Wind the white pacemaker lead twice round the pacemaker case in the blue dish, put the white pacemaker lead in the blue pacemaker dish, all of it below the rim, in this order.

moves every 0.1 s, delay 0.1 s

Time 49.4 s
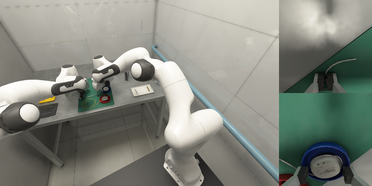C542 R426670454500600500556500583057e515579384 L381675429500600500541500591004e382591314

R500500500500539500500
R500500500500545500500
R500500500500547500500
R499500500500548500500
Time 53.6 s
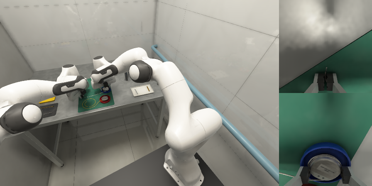C542 R426671453500600500579500562050e513579382 L382675430500600500532500595004e383592314

R500500500500469500500 L505501502
R500500500500479500500 L505501502
R500500500500489499500
R500500500 L501501500500500500495
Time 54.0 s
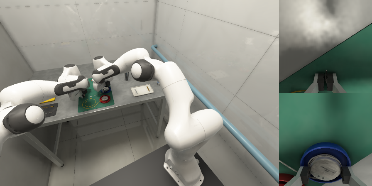C542 R426671454500600500545500589050e515580384 L384675431500600500531500595004e385594314

R500500500500500500500
hold
hold
hold
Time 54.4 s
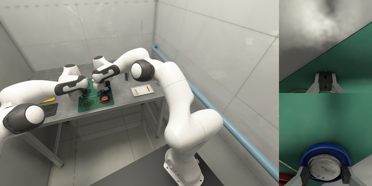C542 R426671454500600500545500589050e515580384 L384675431500600500531500595001e385594314

hold
R500500500500500500510
R500500500500500500506
hold
hold
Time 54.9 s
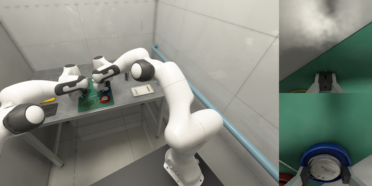C542 R426671454500600500545500589050e515580384 L384675431500600500531500595001e385594314

hold
hold
R500497500500500500489
R501492500500501500500
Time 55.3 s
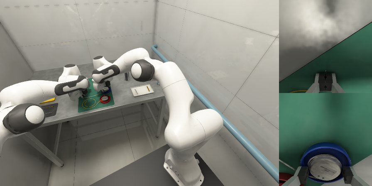C542 R426671453500600500545500589051e515580384 L384675431500600500531500595001e385594314

R503482501500504500505
R507472501500508500500
R514465500500516500500
R523460500500526500500
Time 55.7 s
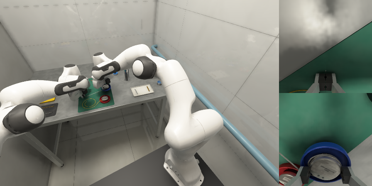C542 R428663453500600500554500584050e517575383 L384675431500600500531500595001e385594314

R529462500500536500504 L499498500500502500500
R531473498499544500500 L501493501501506500500
R531483496499548500504 L505486504502513500500
R531488497500549500500 L509479506503521501500
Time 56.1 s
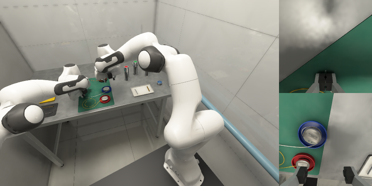C542 R442647453500600500595500530063e526557376 L385672432500600501541499591001e385592314

R529490497500549500503 L511480507503527501500
R529490497499548499500 L511484509504530501500
R527490498499544499503 L512489511505531502500
R522492497500537500500 L513492512505531502500
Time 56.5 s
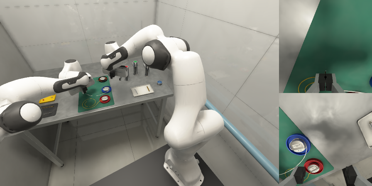C542 R454643452500600500593500465069e529550371 L389665435500600506573496568001e385590314

R516494498500527500500 L514494513505531503500
R511496499500518499500 L514496513504531503500
R507498500500510499500 L513498512503527503500
L510500510503520503500
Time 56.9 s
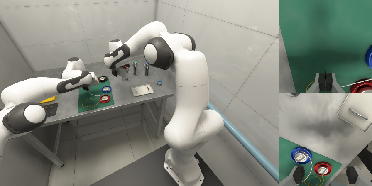C542 R460641452500600501572500431069e531545366 L396662441500599513598497521001e390596315

R500500500499500500500 L506500507502512502500
L503500503
hold
hold
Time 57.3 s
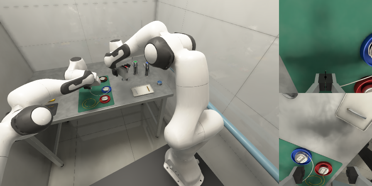C542 R461641452500600500572500430069e531545366 L397662443500599515599499510001e392599316

hold
L502495501503504500500
L504490503507509500500
L507482505510513500500
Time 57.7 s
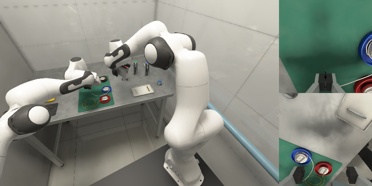C542 R460641452500600500572500431069e531545366 L399660444501598520600499504001e389594315

L511478506512516500500
L513475506513516499500
L513475506512515498500
L515476506511514497500
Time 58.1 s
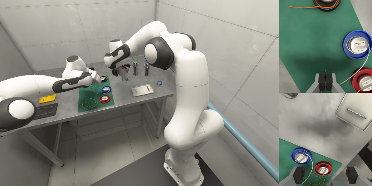C542 R460641452500600500572500431069e531545366 L404650447507593537598500480001e384584312

L516476506511513497500
L515476505511511496500
L515476504510509495500
L514475503510507495500
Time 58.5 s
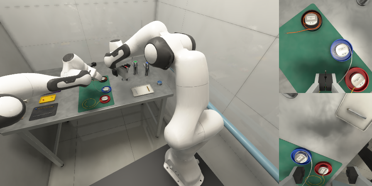C542 R460641452500600500572500431069e531545366 L410641449518586548593500464001e381581310

L515475501511506495500
L512475500510504495500
L510477500508502495500
L508480500505501496500
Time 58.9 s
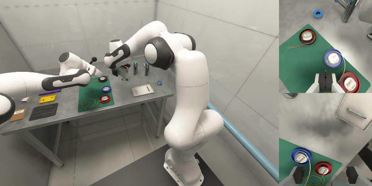C542 R460641452500600500572500431069e531545366 L416630449527576558590501457001e378577308

L505488499503501498500
L502494500
hold
L500500500
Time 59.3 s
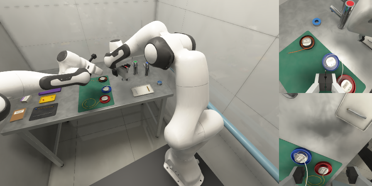C542 R460641452500600500572500431069e531545366 L418625449530573561590500456001e377575307

hold
L499500500
L497497498501500499500
L494494496
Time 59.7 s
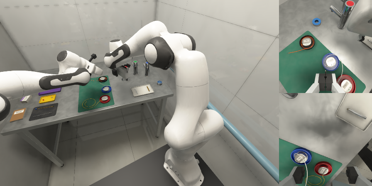C542 R460641452500600500572500431069e531545366 L418625449530573561590500456001e377575307

L491490495502500499500
L490488494502500499500
L489488493502500499500
L489488494503500499500
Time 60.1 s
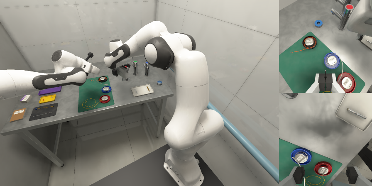C542 R461641452500600500572500431069e531545366 L414620446531571564590500456001e373572304

L492489495502500498500
L493492496501500499500
L496495498
hold
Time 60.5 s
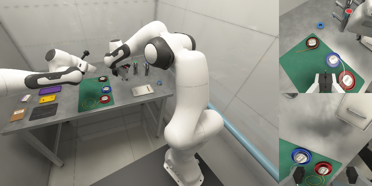C542 R460641452500600500572500431069e531545366 L410616444531568566590500457001e370569301

hold
hold
hold
hold
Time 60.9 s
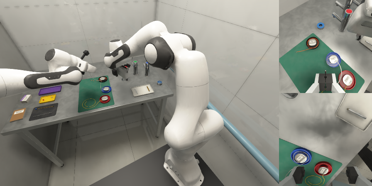C542 R460641452500600500572500431069e531545366 L410616444532568566590500457001e369568300

hold
hold
L503504501499501500500
L506509501
L509515501497501501500
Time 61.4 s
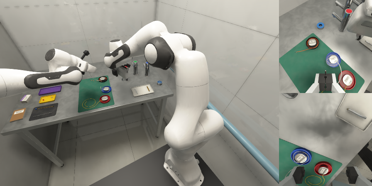C542 R460641452500600500572500431069e531545366 L411616444532569565590500456001e369569301

L511518501496502502500
L512521502496502503500
L511523502496501503500
L510521503496500503500
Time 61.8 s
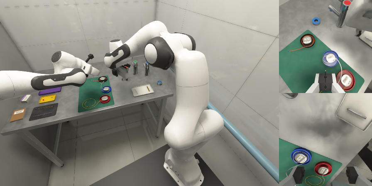C542 R460641452500600500572500431069e531545366 L416626445531574560589500453001e373573305

L510522503495500503500
L509522505495500503500
L507522505495500503500
L505522506495500503500
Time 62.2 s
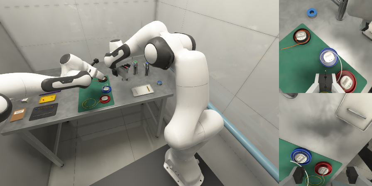C542 R461641452500600500572500431069e531545366 L420636447529579554588500453001e379579309

L505521507495500503500
L504517506496500502500
L502512504498500502500
L500505502499499501500
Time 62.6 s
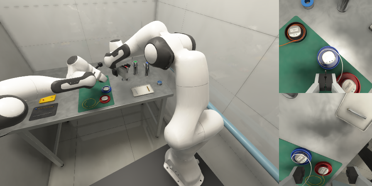C542 R461641452500600500572500431069e531545366 L422644449526584548588499453001e383585312

L501502500
hold
hold
hold
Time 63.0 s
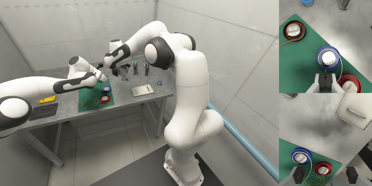C542 R461641452500600500572500431069e531545366 L422645450525584548589500454001e384586313

L501504503
L502509506499500501500
L502513508
L501512510501500501500
L500513510502500501500
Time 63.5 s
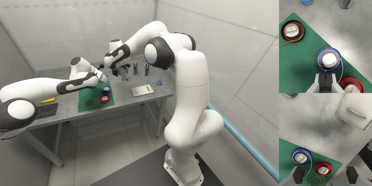C542 R460641452500600500572500431069e531545366 L422648452525585547588500453001e387591314

L500513511503500501500
L498512512505500501500
L497513511505499501500
L495514510505499501500
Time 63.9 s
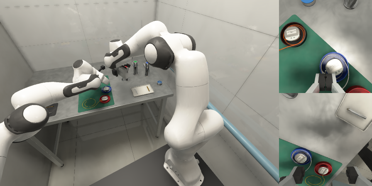C542 R461641452500600500572500431069e531545366 L422654457524583550588503453001e392600316

L495513509505499501500
L496512508504498500500
L497510506
L499506503
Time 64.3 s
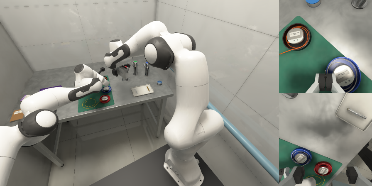C542 R460641452500600500572500431069e531545366 L420660461522580556589507455001e398612317

hold
hold
hold
L496504500505498500500
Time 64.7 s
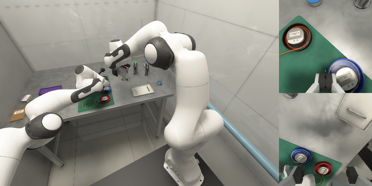C542 R460641452500600500572500431069e531545366 L419661462522580556589507455001e399614317

L493508499508497500500
L489511498500495500500
L491511498491493500500
L490509497490491499500
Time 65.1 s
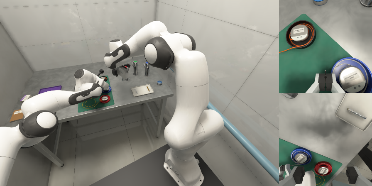C542 R461641452500600500572500431069e532545366 L417664461518577561591509460001e394611317

L488511496493489499500
L490509497496488499500
L494507497498490499515
L495503498499494500500
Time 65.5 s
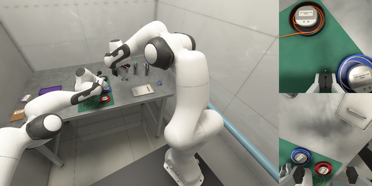C542 R461641452500600500572500431069e531545366 L412669460510584554597503477001e396613317

L497502499
hold
hold
hold
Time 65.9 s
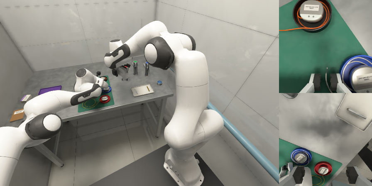C542 R461641452500600500572500431069e531545366 L411669459509584554598503480016e396613317

hold
hold
hold
hold
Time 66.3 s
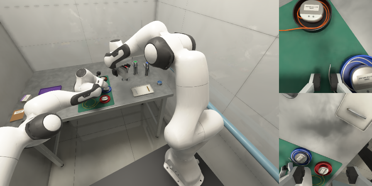C542 R461641452500600500572500431069e531545366 L411669459508584554598503480016e396613317

L499495499499501499500
L499489496499502499500
L497480491501504498500
R499500500500500500495 L497477484503506497500
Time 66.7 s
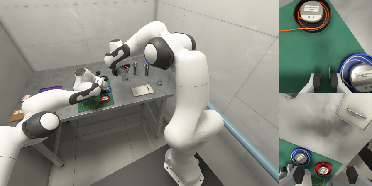C542 R461641452500600500572500431069e531545366 L411667459510584553598502478016e394609317

R496501501501499500500 L495477477509507495500e455456488
R493502501500498500500 L497480471514509494500e453464484
R486504502500497500500 L498482465516510493500e459470482
R477506505500495500484 L503483460516510492500
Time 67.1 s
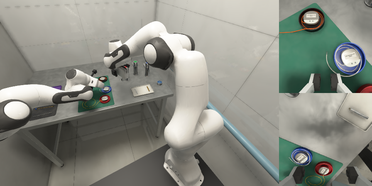C542 R458642452500600500574500432064e530547368 L409656447522573565594501467016e373586309

R466508506500492500468 L504488458514510492500
R458511508500489500500 L504493463511508494500
R455515509500488500490 L506495471508506495500
R453518509501487500500 L507497481505505497500
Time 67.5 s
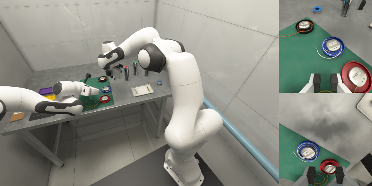C542 R442646455500600499582499443024e521559375 L411651430536556574590501456016e367577304

R452520508501487501494 L502500489502503498500
R453521508501487501500 L501500495
R464518507501490501500
R482511503501495500500e493526507
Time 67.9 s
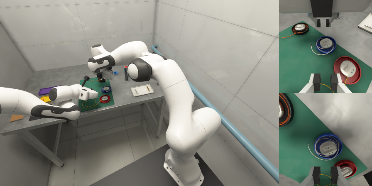C542 R424653458500600500591500459017e511575379 L412650426540553575588500453016e365576303

Re507510509
R501499502e511504510
Re511505509 L500500500
R500500500500500501500e510506509
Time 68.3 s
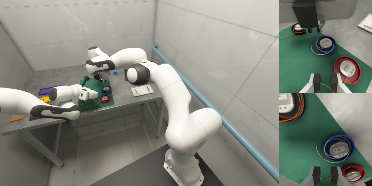C542 R419656458500600501593500463017e510584382 L412650426540553575588500453016e365576303

Re509508509
Re508509508
Re508510508
Re507512508
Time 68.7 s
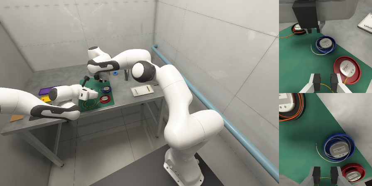C542 R419656458500600501593501463017e514587386 L412650426540553575588500453016e365576303

R497503501500499500497
R487511503500496500500
R479518502500493500500
R483518501501494500500
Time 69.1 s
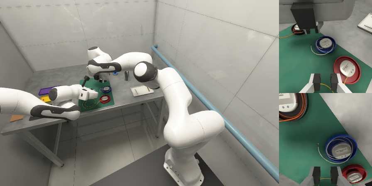C542 R416658459499600500594501467014e509598384 L412650426540553575588500453016e365576303

R491511502
hold
L499500500
R500500500 L501500500
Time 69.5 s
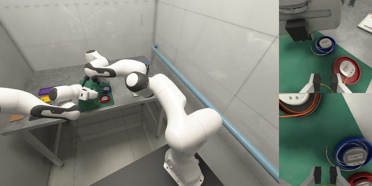C542 R412663459499600501596501470014e504603382 L412650426540553575588500453016e365576303

hold
hold
L500500500
R500500500
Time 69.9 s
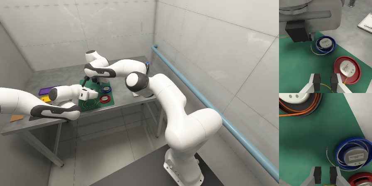C542 R412663459499600501596501470014e505602382 L412650426540553575588500453016e365576303

R499500500500499500500 L498501497501500500500
L496501492502500499500
R500504499 L494502485503500498500
R500508500 L490504480504500498500
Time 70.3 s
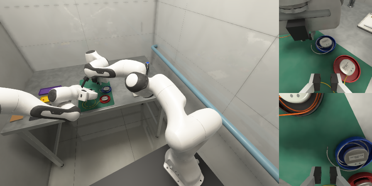C542 R412663459499600501596501471014e504603382 L411651423541551576588500453016e366574302

R499512499499500499500 L491503482504500498500
R500516498498501499500e482526484 L493502487503500498500
R498515497499500499500e485524485 L496501492502500499500
R499514499e496508496
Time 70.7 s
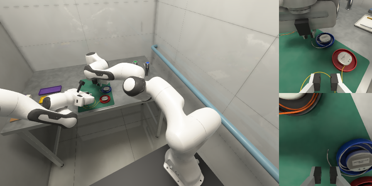C542 R412668459500600499596500471014e500609378 L408652416542546578588500453016e366572301

R499513499e502499502
R502513503e502497502
R501510501e501495501
R500504500500500500500e499494500
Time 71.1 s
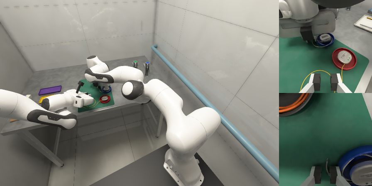C542 R412674459500600500596500471014e500612378 L407652415542545579588500453016e366572301

R500501501e498496499
Re498498498
R500501500500500500487 L500500499
hold
